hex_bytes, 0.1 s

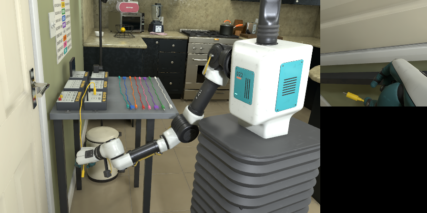R -304 720 1136, -24 76 60, -97 -13 -23, 12, tips 15 28 124, 15 66 125, 7 44 74, -10 40 66, -22 39 60. Base. Camera 1338, 2 34 94, 100 -6 0

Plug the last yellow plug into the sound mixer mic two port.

80C7FA864800800800E1F800800800800800800800800800800800800800800800800800800
